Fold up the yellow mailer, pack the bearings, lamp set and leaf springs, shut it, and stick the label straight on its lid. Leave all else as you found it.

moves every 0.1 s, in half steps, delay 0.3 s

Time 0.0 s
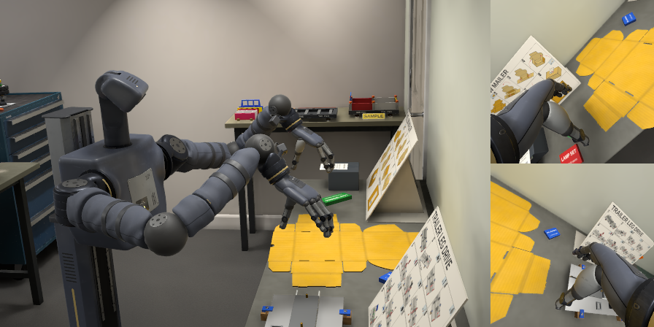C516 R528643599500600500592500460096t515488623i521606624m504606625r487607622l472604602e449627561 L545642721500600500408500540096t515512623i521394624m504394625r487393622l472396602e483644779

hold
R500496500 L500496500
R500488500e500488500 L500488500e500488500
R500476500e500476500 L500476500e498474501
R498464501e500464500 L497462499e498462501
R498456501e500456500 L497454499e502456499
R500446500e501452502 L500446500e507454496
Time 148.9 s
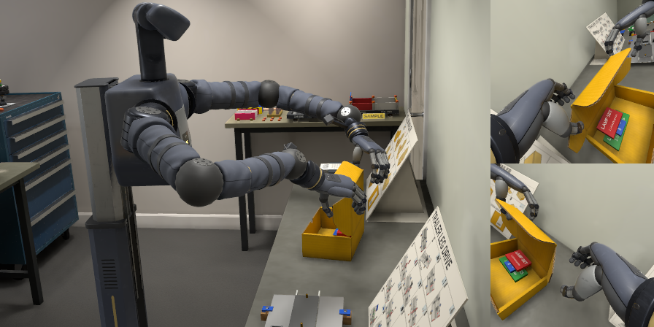C516 R554640621518593533597478510052t515513624i521580625m504580626r487581622l472583609e472591539 L580640680487593465443522579052t515487624i521419626m504419625r487419622l472417609e514589766

Lt500500501
L494496501t499500500
L487492505
L486484508
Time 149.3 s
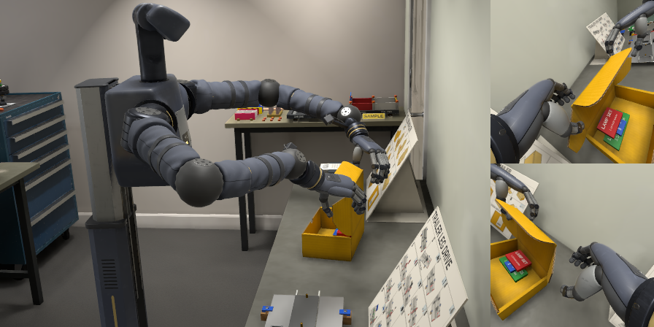C516 R554640621518593533597478510052t515513624i521580625m504580626r487581622l472583609e472591539 L580640680487593465443522579052t516487624i521419626m504419625r487419622l472417609e515588766

L486478508
L492472510
L498470513
L503468512
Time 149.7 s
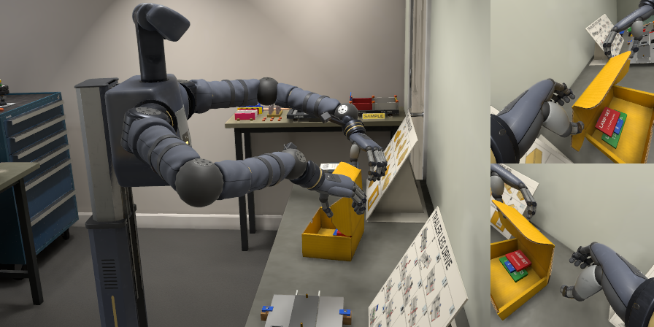C516 R554640621518593533597478510052t515513624i521580625m504580626r487581622l472583609e472591539 L578638681487593465443523579052t515487624i521419626m504419625r487419622l472417609e513587768

L504468514
L507472517
L509478516
hold
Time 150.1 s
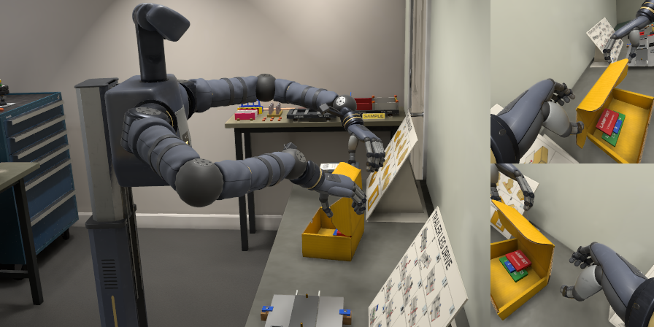C516 R554640621518593533597478510052t515513624i521580625m504580626r487581622l472583609e472591539 L578631683487593465444523579052t515487624i521419626m504419625r487419622l472417609e512584771

L502496503
L500500500
Le500492500
hold
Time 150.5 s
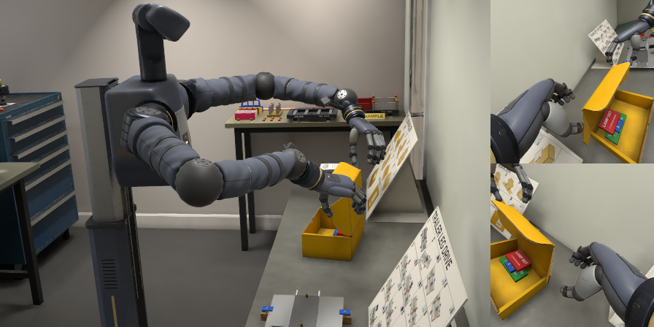C516 R554640621518593533597478510052t515513624i521580625m504580626r487581622l472583609e472591539 L579628686487593465444522579052t515487624i521419626m504419625r487419622l472417609e511582772

hold
hold
hold
Re500500500 Le500512500
L500500500e498530501
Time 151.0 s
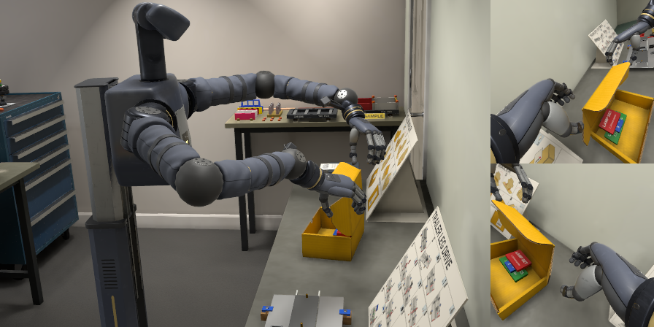C516 R554640621518593533597478510052t515513624i521580625m504580626r487581622l472583609e472591539 L579628686487593465444523579052t515487624i521419626m504419625r487419622l472417609e511581772

Le499544498
Le496550498
Le498552492
Le497554490
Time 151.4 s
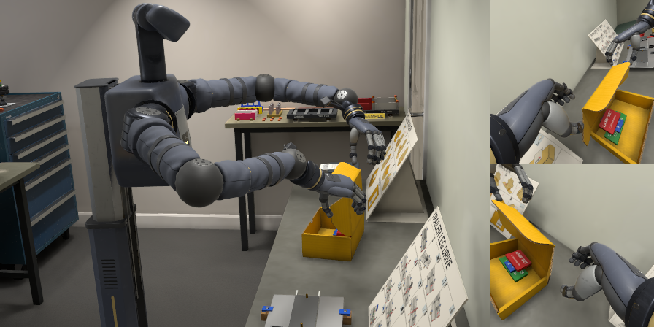C516 R554640621518593533597478510052t515513624i521580625m504580626r487581622l472583609e472592539 L579628686487593465444522579052t515487624i521419626m504419625r487419622l472417609e511584772

Le497550488
Le498548485
Le498550480
Le498556473
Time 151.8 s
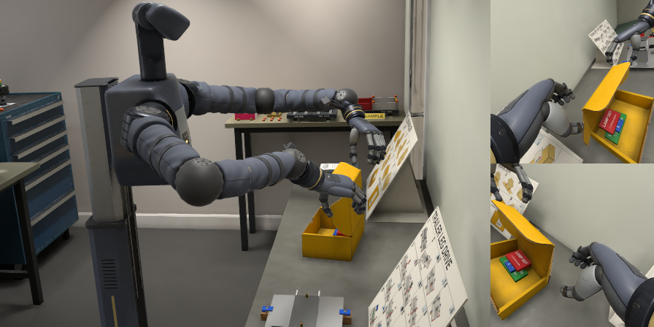C516 R554640621518593533597478510052t515513624i521580625m504580626r487581622l472583609e472591539 L579628686487593465443522579052t515487624i521419626m504419625r487419622l472417609e511595771

Le498554469
Le497552467
Le498550462
Le498548457
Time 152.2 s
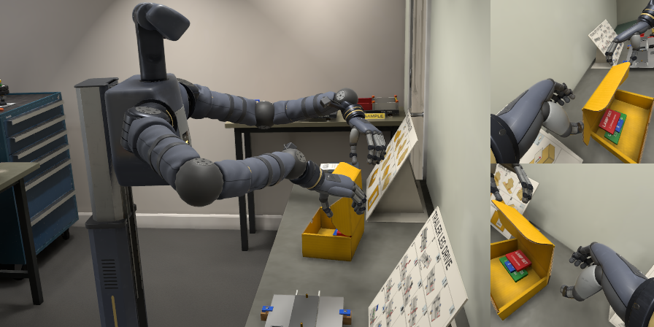C516 R554640621518593533597478510052t515513624i521580625m504580626r487581622l472583609e472591539 L579628686487593465443522579052t515487624i521419626m504419625r487419622l472417609e510606767

Le498546453
Le498542450
Le500538444
L502498499e500534440
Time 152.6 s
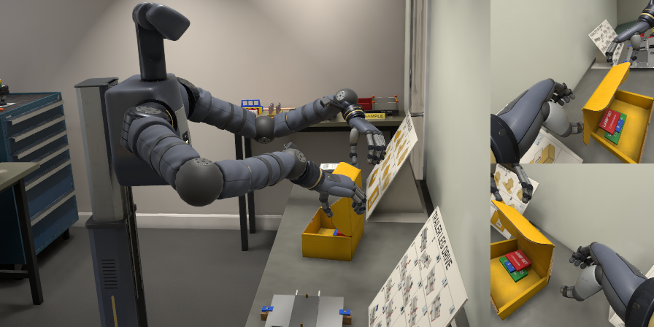C516 R554640621518593533597478510052t515513624i521580625m504580626r487581622l472583609e472591539 L579628686487593464443523579052t515487624i521419626m504419625r487419622l472417609e509617759

Le500528444
hold
hold
hold
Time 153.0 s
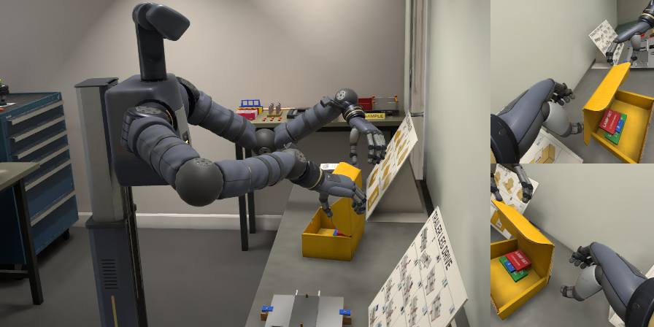C516 R554640621518593533597478510052t515513624i521580625m504580626r487581622l472583609e472591539 L579628686487592464443523579052t515487624i521419626m504419625r487419622l472417609e509626747

R506500506499498498500 L508502502
R511500510498496497500 L520508502
R519500517497494495500 L526524505
R527500522498492492500 L528540512499498498500
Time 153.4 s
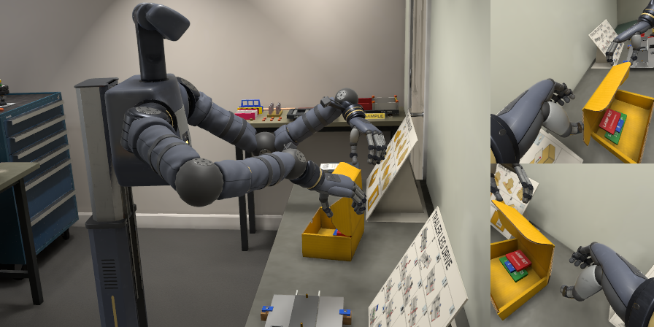C516 R554640621518593533597478510052t515513624i521580625m504580626r487581622l472583609e472591539 L579628686487593465443522579052t515487624i521419626m504419625r487419622l472417609e509628743

R530500527498490492500 L519552512498490492500
R527500526498492492500 L507554512495484487500
R515498517 L500534507496488489500
R503498505499498498500
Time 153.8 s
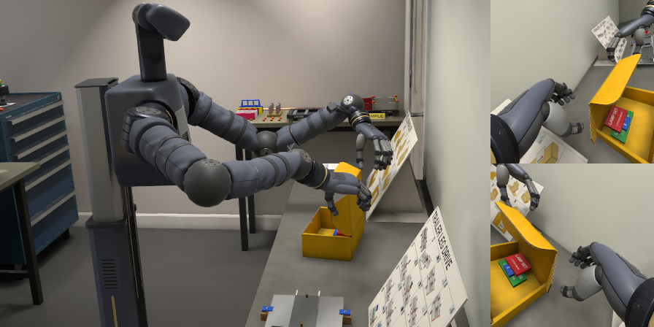C516 R559640625520592532595474516052t515513624i521580625m504580626r487581622l472583609e475592541 L585634687488593464443523579052t515487624i521419626m504419625r487419622l472417609e510627742

hold
hold
L500500500
hold
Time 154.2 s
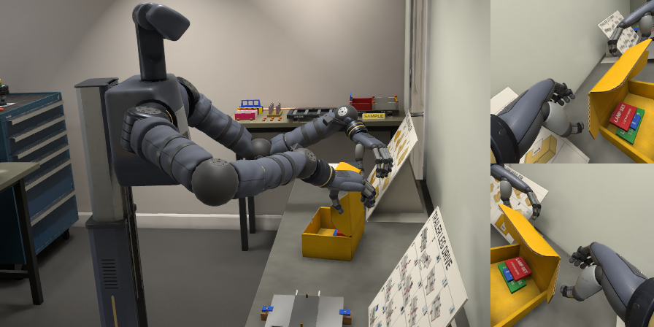C516 R562640628522592532594471519052t515513624i521580625m504580626r487581622l472583609e479593544 L585640689497592462439529574052t515487624i521419626m504419625r487419622l472417609e504633744

hold
R498500501
R498500501
hold
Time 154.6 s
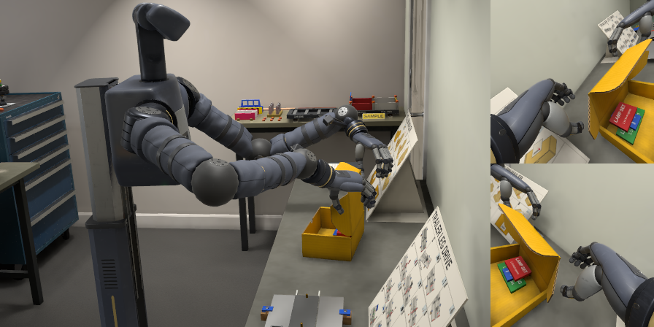C516 R562640627522592532594471519052t515513624i521580625m504580626r487581622l472583609e479593544 L586640689497592462439529574052t515487624i521419626m504419625r487419622l472417609e504633744

hold
R494498513 L485500495
R486500524 L472500491
R483500526e509504507 L467502491
R486500524e510498506 L468502493
R489500525e511502507 L470502492499500498500
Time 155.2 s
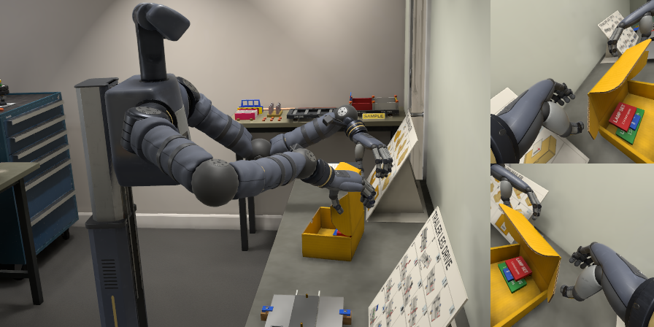C516 R561640628522592532594471519052t515513624i521580625m504580626r487581622l472583609e479594544 L585640688497592462439529574052t515487624i521419626m504419625r487419622l472417609e504634744

R492502526499500498500 L471502489t501500500
R494500525500500496500t501501500 L472502484499500498500e480520493
R495500526500500496500 L472502479498500497500
R496502528497500495500 L473500478497500495500t502500500
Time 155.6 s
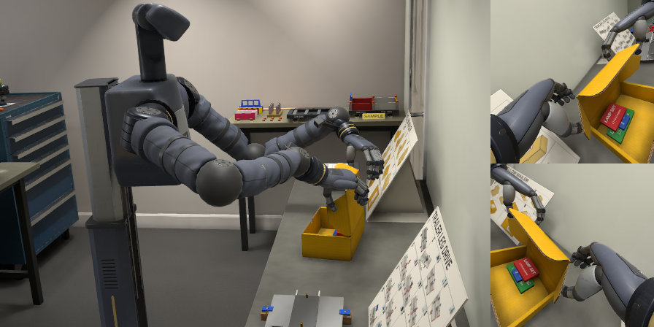C516 R558640634522592532594471519053t514513624i521580625m504580626r487581622l472583609e481594545 L578640686497592461439529574052t514487624i521419626m504419625r487419622l472417609e499638745

R495504526496500493500t502502500 L475502477498500492500
R487506521495500484500t503502500 L475506489494500485500t503499500
R479508515493500476500 L473510502491500477500
R482506508494500482500t503502500 L480508505493500483500
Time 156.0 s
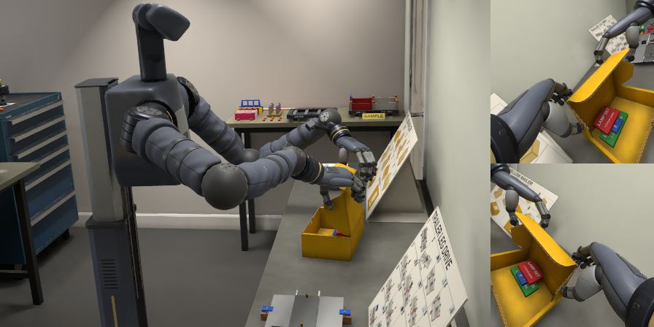C516 R557641639525592531593469519053t514512624i521580625m504580626r487581622l472583609e484597548 L572641682500592460440532573053t513487624i521419626m504419625r487419622l472417609e495642744

Lt504499500
Rt503503500 Lt504499500
L502502499500500500500
Rt503503501
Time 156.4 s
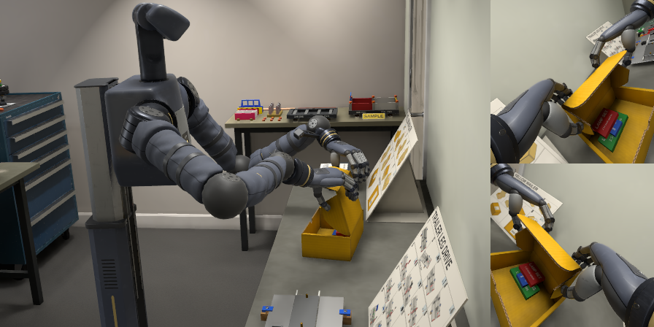C516 R554642642536589527588458521053t514513624i521580625m504580626r487581622l472583609e483603549 L568642681511589456445542572053t514487624i521419626m504419625r487419622l472417609e487648746

Lt502498501
hold
hold
Rt502501500 Lt502499500
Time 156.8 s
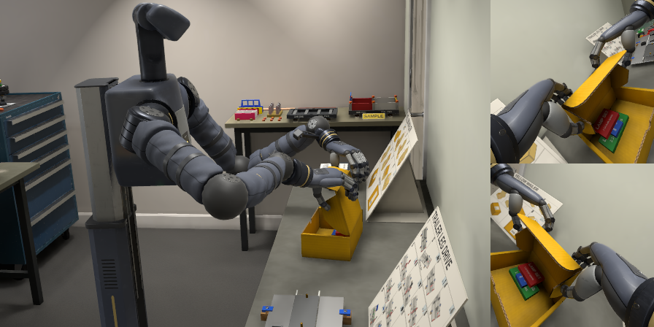C516 R554642642536589527588458521052t515513624i521580625m504580626r487581622l472583609e483603549 L568642681512589456445543572053t516487624i521419626m504419625r487419622l472417609e487648746

hold
R490508503496502489500 L490506503497500490500
R474516511489502474500 L473516509489500474500
R462524515487500461500t501500499e480554509 L461524513485500462500t501500500
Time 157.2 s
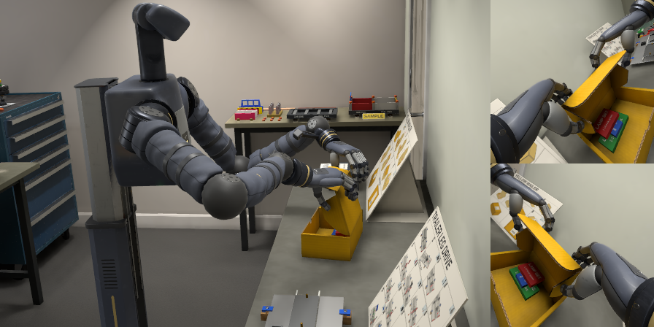C516 R554642642536589527588458521051t515514625i521580625m504580626r487581622l472583609e483603549 L568642681512589456445542572052t516486625i521419626m504419625r487419622l472417609e487648746

R461528516484500456500e477560511 L460528514484500456500
R464532514484500456500e474564515 L463532512484500456500
R468536512485500455500t501499500e472564519 L468538512484500456500t501501500
R470538508486500457500t501499500e473554518 L472538512485500458500
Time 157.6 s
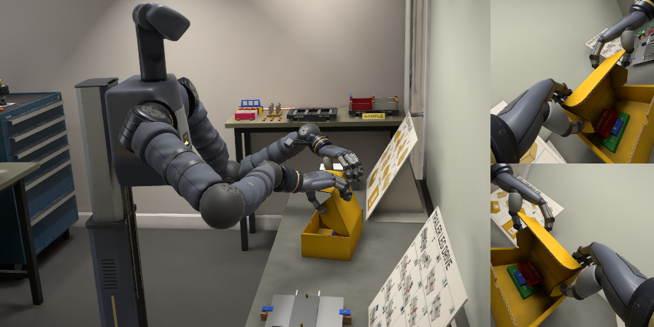C516 R550644644550584522580446524050t516515625i521580625m504580626r487581622l472583609e481610550 L564644683525583451453555569051t516486625i521419626m504419625r487419622l472417609e476653748

R474536506486500460500t501498500 L479538512484498461500t502501500
R480530502488500468500 L485530511486498469500t502501500
R486522499492500479500t501498501 L493522511492500479500e473506486
R493512495496500489500 L500512512496500489500e491500501
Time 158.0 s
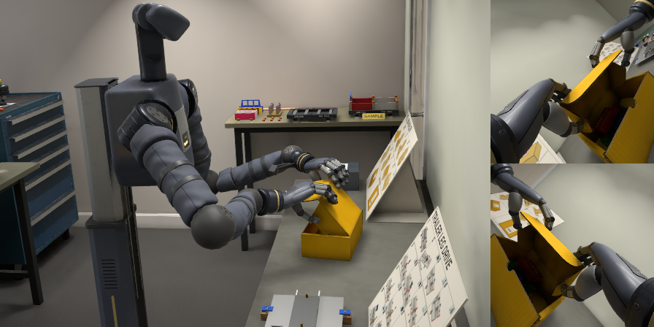C516 R544650645574565513559426531051t515515624i521580625m504580626r487581622l472583609e475622553 L557650685549565443474574562052t515486624i521419626m504419625r487419622l472417609e457659746

R495504491t502498501i500501500m500501500l500501500 L504504511t501501500
R499494482500502500500t502489500i500509500m500509500r500509500l501506500 L504500507
R503484473501502502500t502479499i500516500m500516500r500516500l500512498
R501468467507510517500t499485499i500514500
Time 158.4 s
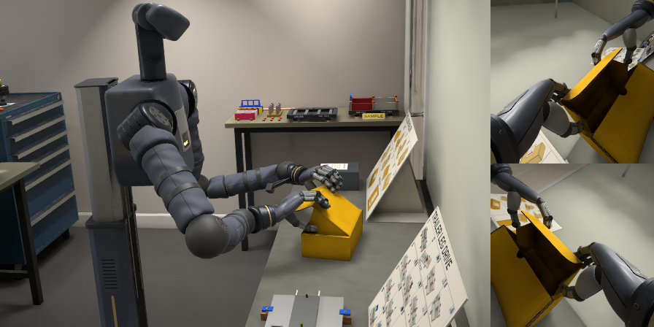C516 R541654645585552510546419536052t515513624i521580625m504580626r487581622l472583609e472627555 L556654687560552439487581557052t516486624i521419626m504419625r487419622l472417609e450661742

R495454468513522539500t498493500l500507498e506470483
R492448475517530553500l500504498e524470493 Li500501499
R491450480518532559500e538472506
R492456491519532561500t500501500e554476521 Li500502499
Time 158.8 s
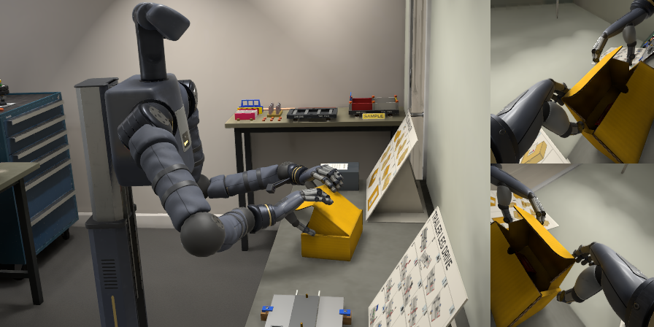C516 R541651640582556508551420533083t517497624i521594625m504594626r487595622l472594608e470624551 L556654688560552439487582556053t516487624i521419626m504419625r487419622l472417609e450660743

R496464505519532561500e569482538 Lt500501500i500502500
R507476535519532561500e589496573
R521488571517530560500e603508609
R528496590516528555500e594512625
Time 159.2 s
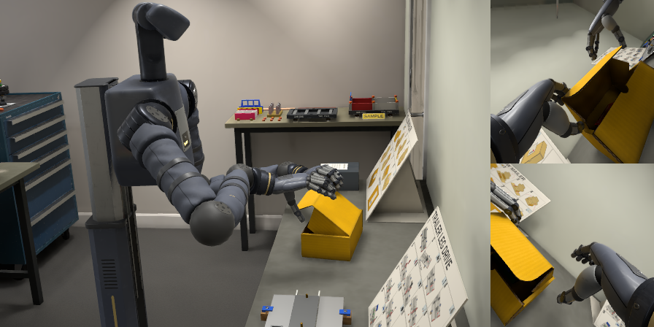C516 R538641635554584502584446508085t515497625i521596625m504596626r487597622l473595607e477617552 L556654688560552439487581557053t516487624i521419625m504419625r487419622l472417609e450660743

R527500589513524546500
R521502571510518533500 Lt500499500
R513502550507512524500e531496561
R507502528505508513500e520488530 Li500503500
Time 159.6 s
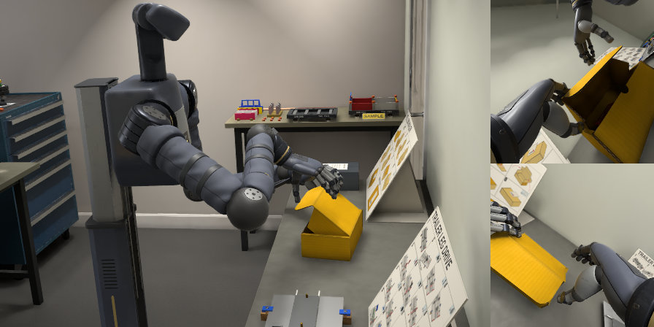C516 R540639648515599506598487483084t515497624i521596625m504596626r487597622l473595607e496618572 L556654688560552439487581557053t515488624i521419625m504419625r487419622l472417609e450660743

R503502510503504505500
hold
hold
R500500500
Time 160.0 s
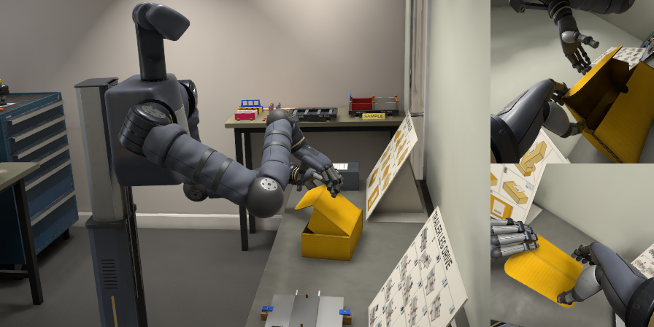C516 R542639660496599511596507473084t515497624i521596625m504596626r487597622l473595607e504618587 L556654688560552439487582556053t515487624i521419625m504419625r487419622l472417609e450661743

Li501503501
hold
R502500499
L500500500i500503500
hold
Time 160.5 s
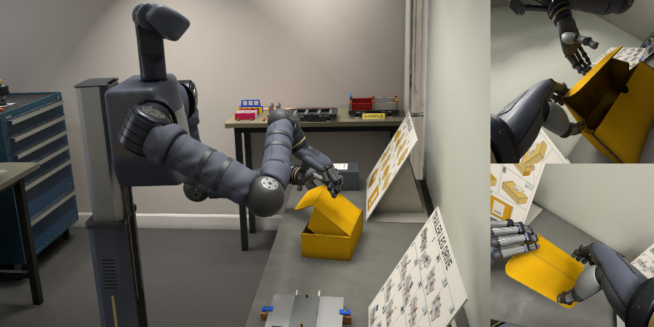C516 R543639660495599511596508472084t515497624i521596625m504596626r487597622l473595607e504617587 L556654688560552439487582556053t515487624i521419626m504419625r487419622l472417609e450661743

Li500503499
hold
R500504500
R503518498501498509500
R508532498502496515500t500501500i500499500r500498500l499501500 Li499502500
R506536499504498511500t500507501i500496501m500499500
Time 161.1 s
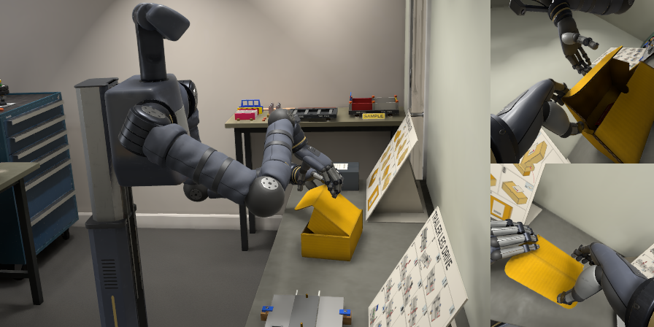C516 R543639660496599511596507472084t515497624i521596625m504596626r487597622l473595607e504617587 L556654688560552439487582556052t515487624i521420625m504419625r487419622l472417609e450661743

R502532499t500504500i500496500m500496500r500496500l499499500
R497522499500500500500t500507501i500496501m500498500
R498512501t500516500i499491500m500495499r500496500l500498501
R498508501500498500500t500501500i500499500m500499500
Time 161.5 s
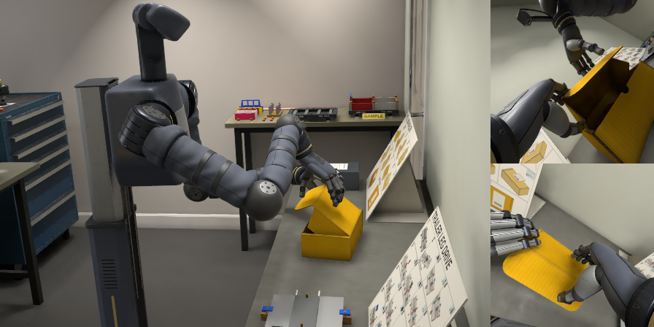C516 R544646660488598513595515474080t515500625i521594626m504596626r487595622l472595607e503620587 L556654688560552439487582556052t515487624i521420625m504419625r487419622l472417609e450661743

R500508500498498497500t500503500i500499500m500499500r500496500l500496502 Lt500505500i501497500m500495500r500495500l500495500
R500508500497500488500 Lt500509500i501492500m500491500r500491500l501494500
R498510501495500480500t500504500i500497500m500497500r500495500l500495501 L501498502i501490499
R497510499496498477500 L504486507i500493500
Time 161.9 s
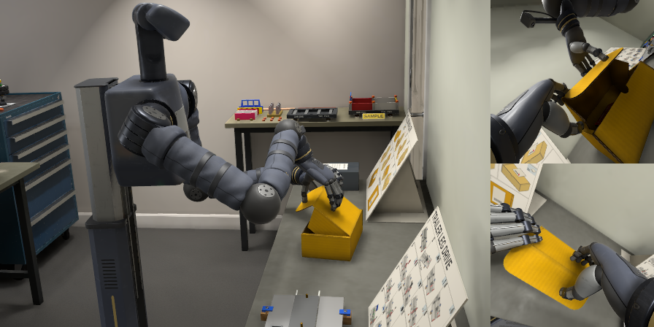C516 R543648660488598513596515475068t515507625i521588626m504592625r487591622l472593608e502621586 L556654688560552439487582556053t515487624i520420626m504419625r487419622l472417609e450661743

R499510498497498479500 L510470517i500498500l500499500
R500510500495500480500t500503500i500498500m500497500r500498500l500498500 L520452537l499498500
R502510499496500481500t500503500r500498500e496500493 L524444560500498500500t500493500i500506500m500505500r500505500l499506500
R502512499497498483500t500504500i500498500m500497500r500497500l500498500 L518458587497492499500t500487500i500512500m500512500r500512500l499512500
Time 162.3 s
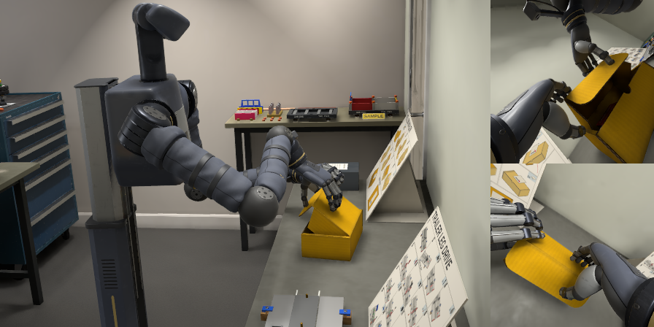C516 R544650660500599510597502475065t515509625i521587626m504590625r487587622l473588609e500622585 L557653689560552439487582556070t515495624i521410625m504411625r487411622l473411609e451660743

R503510498497498483500i500498500m500498500l500498500 L507484607494484501500i500512500m500512500r500512500l500511500
R502508499499498487500t500504500i500497500m500498500r500497500l500498500 L495508614491480501500t500489500i500512500m500512500r500512500l500510500
R503506498498498489500t500505499m500498499l500498500 L488524618488476500500t500490500i500512500m500512500r500512500l500511500
R503508498498498489500i500497499m500497499r500497500l500498500 L487532616488474500500t500491500i500511500m500511500r500511500l500506500
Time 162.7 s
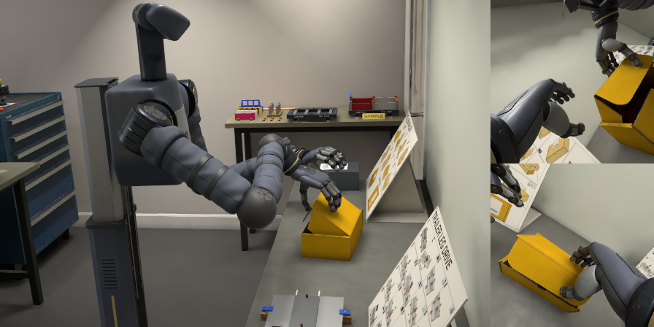C516 R544652659515599508596487476061t515511625i521585626m504587625r487584622l473585609e499623583 L561643705562551441485582555054t515487624i521418625m504418625r487418622l472419609e455658751

R503508498498498489500t500505499i500497499m500497500r500497500l500497500 L487532616489472502500t500492500i500505500m500505500r500505500l500505500
R503508498499498491500t500506499i500496499m500496500r500496500l500496500 L487532616489472502500t500497500i500504500m500504500r500503500l500503500
R503506498499498494500t500506500i500497500m500496500r500496500l500496500 L487532616489474502500t500497500
Rt500506500i500497500l500497500 L487532616491474501500t500498499i500503499l500501500e482498506
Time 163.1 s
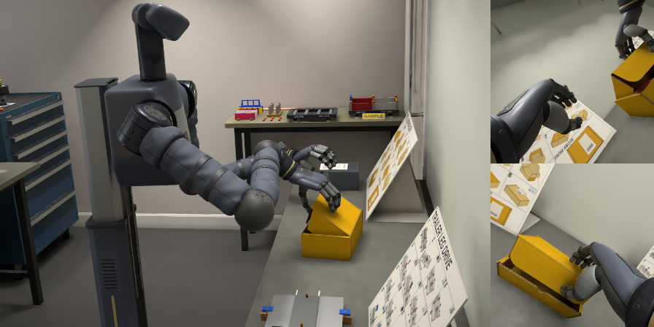C516 R545653659523597507595479478054t515513624i521581625m504584625r487581622l473583609e498624582 L558648730572547449476586545029t515476624i521432626m504432625r487432622l473429609e446658752

Rt500505500i500496500m500497500r500497500l500497500 L488532618491472501500t501491498i499506499m501503499
R503502498m500497500r500497500 L488530618489472502500t500499500i499500500m501500500
L487528616489474502500i500498501
Rr500499500 L487530616489474502500m500499500
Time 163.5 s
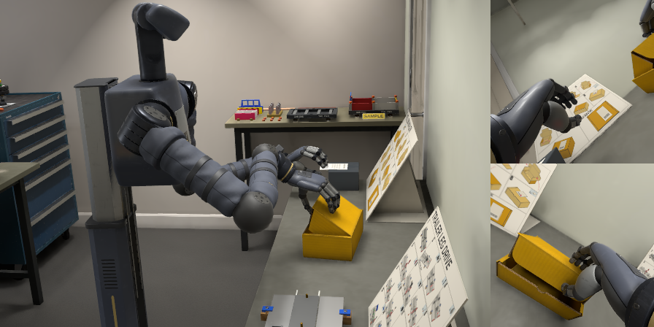C516 R545653659526596507595476479047t515517624i521579625m504580625r487577622l473578609e497624581 L555654756581544461468589532022t515472624i521436625m504435625r487434622l473432609e440658752

Rt500505500m500499500 L488530614489474502500e512494516
L490526601491476501500e511492519
L493520583494480501500
R502502499 L495514559496486500500
